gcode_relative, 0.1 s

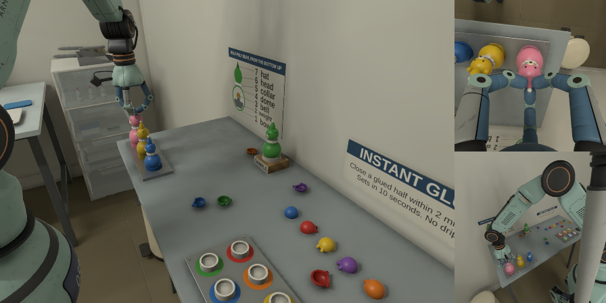R 275 404 915, 0 -1 -100, 42 91 -1, 7, tips 0 -13 132, 10 6 132, -10 5 132. Base. Camera 145 -501 1239, 38 79 -47, 89 -45 -4

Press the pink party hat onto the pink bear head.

G91 G1 X0.0 Y0.0 Z0.5 A0.0 B0.0 C0.0 S6.3
M100 (thumb) 0.0 -5.0 2.5
M100 (index) 7.0 3.5 4.5
M100 (middle) -7.0 3.5 4.5
